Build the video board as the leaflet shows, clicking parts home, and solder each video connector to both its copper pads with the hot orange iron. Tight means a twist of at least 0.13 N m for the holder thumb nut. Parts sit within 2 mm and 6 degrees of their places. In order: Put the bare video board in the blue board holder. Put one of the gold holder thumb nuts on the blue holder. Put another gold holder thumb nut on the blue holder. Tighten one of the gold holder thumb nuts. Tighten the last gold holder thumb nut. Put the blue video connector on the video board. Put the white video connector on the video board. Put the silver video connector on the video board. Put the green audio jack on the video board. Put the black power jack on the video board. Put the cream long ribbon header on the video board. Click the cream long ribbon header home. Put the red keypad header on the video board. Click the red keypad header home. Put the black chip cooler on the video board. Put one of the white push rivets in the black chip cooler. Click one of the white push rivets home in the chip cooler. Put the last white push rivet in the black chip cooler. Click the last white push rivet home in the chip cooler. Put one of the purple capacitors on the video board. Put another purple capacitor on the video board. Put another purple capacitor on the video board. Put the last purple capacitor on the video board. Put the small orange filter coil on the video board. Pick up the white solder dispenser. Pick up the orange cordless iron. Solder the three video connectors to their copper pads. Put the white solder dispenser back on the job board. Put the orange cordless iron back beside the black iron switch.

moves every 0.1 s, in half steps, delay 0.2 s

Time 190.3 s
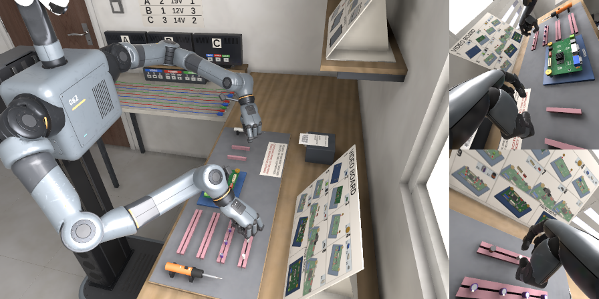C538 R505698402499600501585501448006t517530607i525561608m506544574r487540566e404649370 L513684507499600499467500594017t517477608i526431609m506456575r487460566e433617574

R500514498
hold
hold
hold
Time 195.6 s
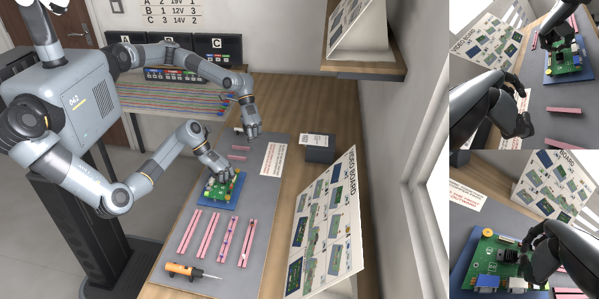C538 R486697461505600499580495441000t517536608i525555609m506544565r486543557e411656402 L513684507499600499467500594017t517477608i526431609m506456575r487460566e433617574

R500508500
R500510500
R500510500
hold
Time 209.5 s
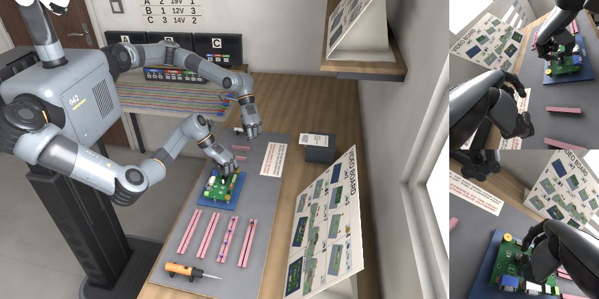C538 R488696471500600498585499448000t517536608i525558609m506543575r487540567e424645403 L513684507499600499467500594017t517477608i526431609m506456575r487460566e433617575

R500506502t500504500
R500510500t500501499i500498499
R500514498t501505497i500494497m500500498r500500498
R498516498t501503498i500497498m500500497r500500497
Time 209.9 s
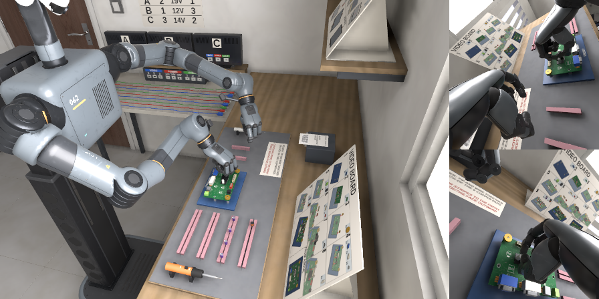C538 R489696471500600500587500450000t517539608i524551610m506543575r487540567e424645402 L513684507499600499467500594017t517477608i526431609m506456575r487460566e433617575

R498516498t501504498i500496497m500500497r500500497
R500520498t501508497i499493496m500500497r500500497
R500522498t502511495i499490494m500500497r500500497
Rm500500497r500500497
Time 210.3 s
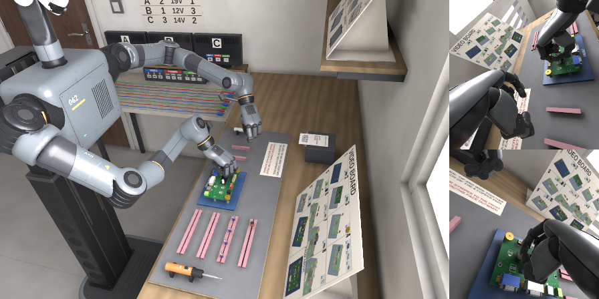C538 R488698471501600500587500450000t517540607i524551609m506543573r487541565e424645402 L512684507499600499467500594017t517477608i526431609m506456575r487460566e433617575

R499514496t502509496m500500497r500500497
R499506496m500500497r500500497
R499496496m500500497
R500486498m500500497r500501498
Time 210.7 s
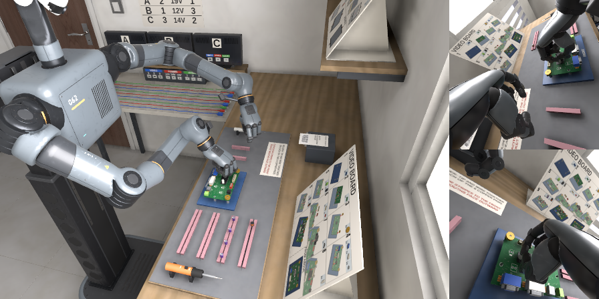C538 R489698471501600501587499450000t516541605i524550607m506544569r487541561e424645403 L512684507499600499467500594017t517477608i526431609m506456575r487460566e433617575

R500482498
Rm500501498r500501499
Rr500501499
Rm500501499r500501499
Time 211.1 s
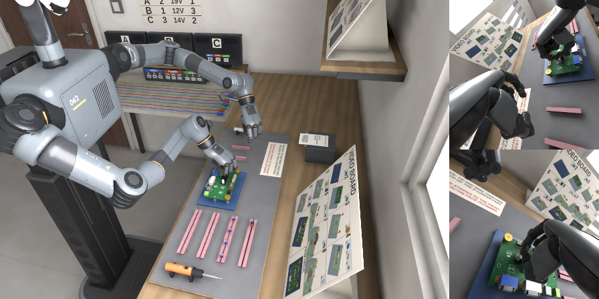C538 R489696471500600500587500450000t516541606i524549608m506544565r487541558e424645402 L513684507499600499467500594017t517477608i526431609m506456575r487460566e433617575

hold
R499496496
R498486490t503507497i500493496m500501499r500501499
R498486468500496500500t502505498i500496497e499494462
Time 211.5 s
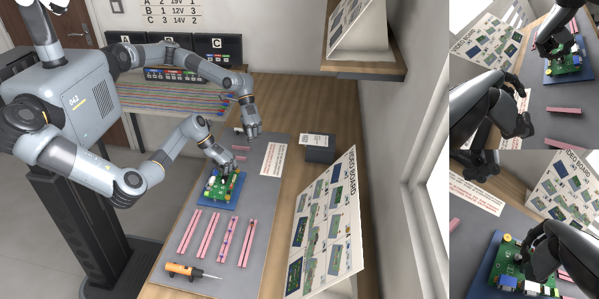C538 R488696471500600500587500450000t516541606i524549608m506545563r486542557e424645402 L513684507499600499467500594017t517477608i526431609m506456575r487460566e433617575

R497492436500486500500t501498499i500504499m500499504r500499504e493492426
R496498409500482500500t500489502i501512501m500498510r500498508e480492400
R496500397500480500500t500487502i501514501m500499508r500499506e469490394
R495500395500480500500t500490501m500500506r500500506e461482397
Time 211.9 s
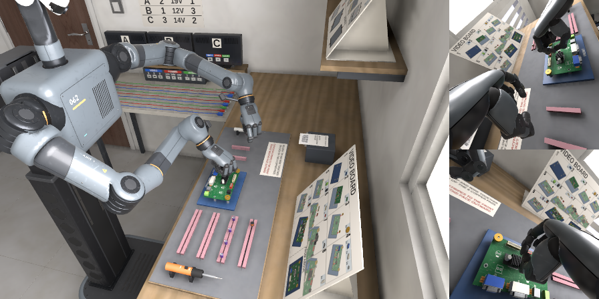C538 R488694464500600500589500454000t516541606i524551608m506545564r486543557e423644394 L513684507499600499467501594017t517477608i526431609m506456575r487460566e433617575

R495500393500480502500m500500504r500499504e456476400
R496500397500482502500e451472407
R496500397500482500500e448466414
R496500397500482500500t501500500i500499500e445460418
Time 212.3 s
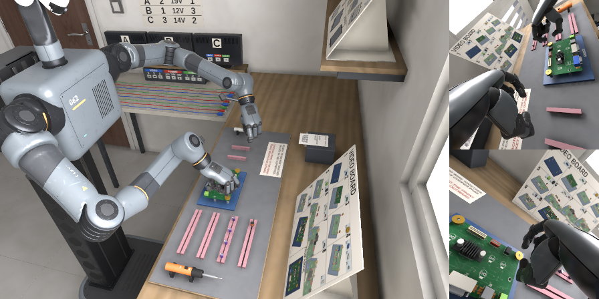C538 R487694444501600500594500466008t516529608i525564609m506544573r487542565e415640371 L513684507499600499467500594017t517477608i526431609m506456575r487460566e433617574

R495500395500480500500t501501500e442458427
R495500393500480500500e441454433
R495500395500482500500e443450441
R494502397500480502500e446448451
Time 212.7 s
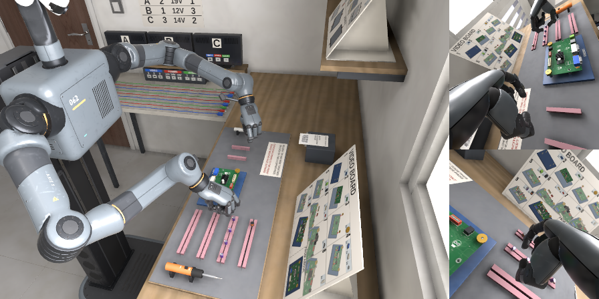C538 R487694419500600500598500482009t517529607i525564609m506544575r487541566e403632353 L513684507499600499467500594017t517477608i526431609m506456575r487460566e433617575

R495502403500480502500e452448460
R498510419502484500500
R497528440502490500500
R499538462500496500500
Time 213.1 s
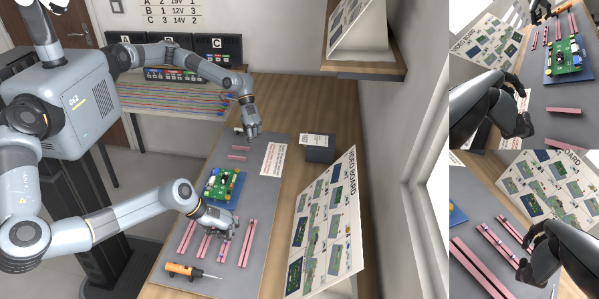C538 R486694396500600500600500497008t517529607i525563609m506544575r487540566e392621342 L513684507499600499467500594017t517477608i526431609m506456575r487460566e433617575

R499538484
R500528498
R500514500
hold
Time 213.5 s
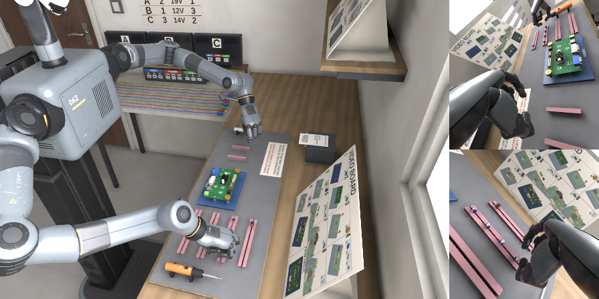C538 R486701387500600501600500502008t517529607i525563609m506544575r487540566e389621341 L513684507499600499467500594017t517477608i526431609m506456575r487460566e433617574

hold
hold
R500504500500502500500
R500510502
R498514502500502500500
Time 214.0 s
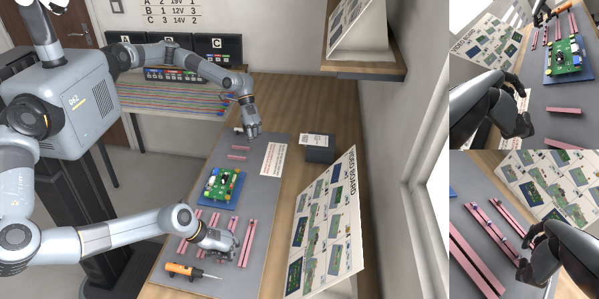C538 R486703387500600501600500501008t517529607i525563609m506544575r487540566e389622342 L512684507499600499467500594017t517477608i526431609m506456575r487460566e433617574

R498514500
hold
hold
R500500500
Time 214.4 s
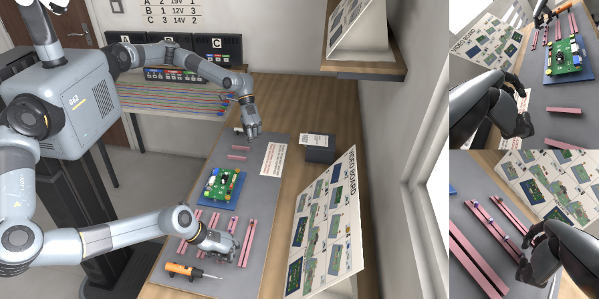C538 R485705388500600501600500500008t517529607i525563609m506544575r487540566e389624342 L513684507499600499467500594017t517477608i526431609m506456575r487460566e433617574

Rt500504500i500495500
hold
Ri500495500
Rt500502500i500495500
Rt500502500i500495500
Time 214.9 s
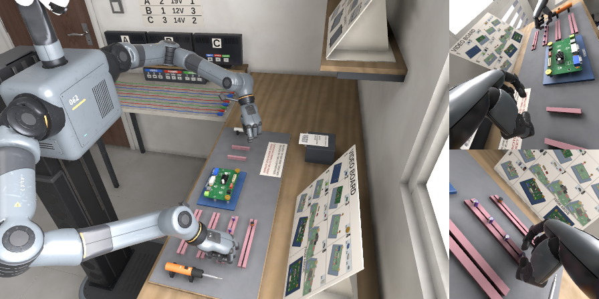C538 R485705388500600501600500500003t517532607i525560609m506544575r487540566e389624343 L513684507499600499467500594017t517477608i526431609m506456575r487460566e433617574

Rt500503500i500495500
Rt500499500i500499500
Rt501503498i500497497m500500499r500500499
R500494500i500497497m500500497r500500498
